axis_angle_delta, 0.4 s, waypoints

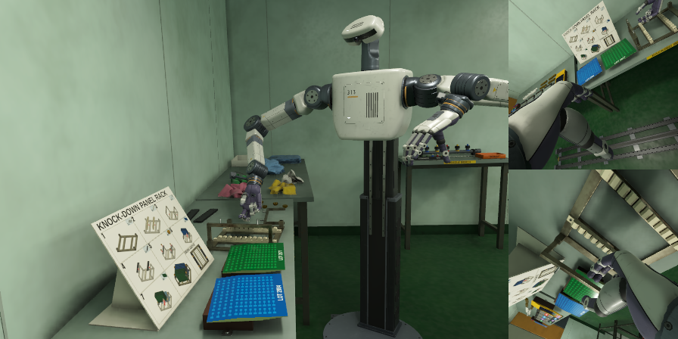R 501 -339 959, 93 35 -10, -8 -7 -99, 33, tips 15 23 124, 24 71 125, 6 71 125, -10 40 66, -22 39 60. L 476 294 1175, 0 -1 -100, -64 77 -1, 96, tips 15 12 123, 21 -106 124, 4 -106 125, -13 -107 122, -28 -104 102. Base. Camera 1575 488 1336, -80 -57 -16, -57 82 -5

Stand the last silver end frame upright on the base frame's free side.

right position: -7.2 -2.5 0.9; rotation: -0.13 0.71 -0.69 23.5; thumb: 0.0 0.0 0.0; ring: 0.0 0.0 0.0; little: 0.0 0.0 0.0
left position: 0.1 0.0 0.0
base: 0.0 0.0 0.0
